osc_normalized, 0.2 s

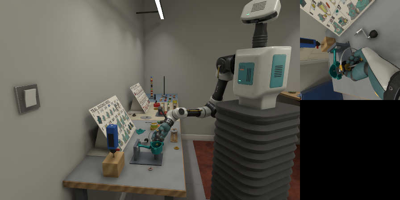R 471 -202 871, 45 88 -13, 63 -42 -65, 20, tips 15 29 125, 24 65 126, 6 65 125, -10 40 66, -21 39 59. Base. Camera 852 628 1300, -37 -91 -21, -92 38 -2

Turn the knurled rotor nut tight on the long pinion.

[0.002, -0.004, -0.005, 0.017, 0.038, -0.002, 0.90, 0.008, 0.045, -0.011, -0.001, -0.008, -0.006, 0.000, -0.008, -0.004, 0.000, 0.003, -0.007, -0.002, -0.001, -0.009, 0.000, 0.000, 0.000]
